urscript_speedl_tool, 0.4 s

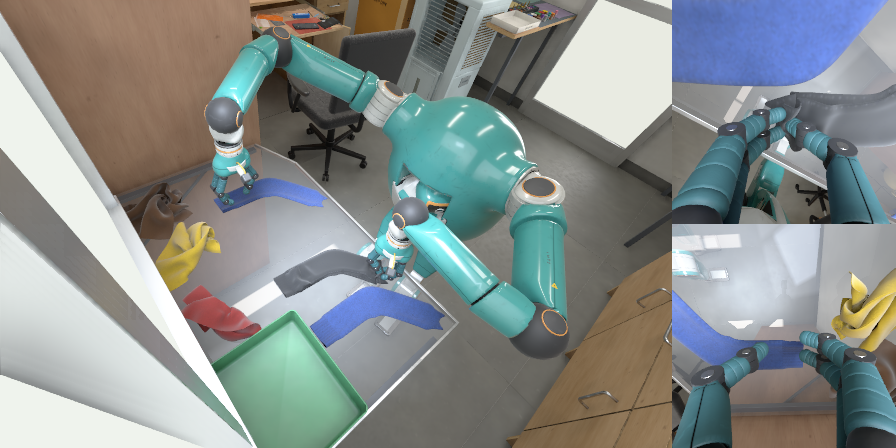R -183 640 585, 0 100 1, -76 0 -64, 34, tips 0 -26 145, 12 25 147, -12 25 146. L 211 715 423, 0 100 1, -95 0 30, 0, tips 0 10 146, 12 -6 148, -12 -5 147. Base. Camera 1574, 9 78 62, 99 -12 0

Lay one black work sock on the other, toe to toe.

speedl(in_tool([0.000, 0.000, 0.000, 0.00, 0.00, 0.00]), a=5) # right
rq_move(186) # right
set_thumb([0.000, 0.000, 0.000]) # right
set_index([0.000, 0.000, 0.000]) # right
set_middle([0.000, 0.000, 0.000]) # right
speedl(in_tool([0.003, 0.007, -0.026, 0.01, 0.01, -0.04]), a=5) # left
rq_move(254) # left
set_thumb([0.000, -0.027, -0.017]) # left
set_index([0.000, 0.022, -0.013]) # left
set_middle([0.000, 0.020, -0.013]) # left
set_base([0.000, 0.000, 0.000])
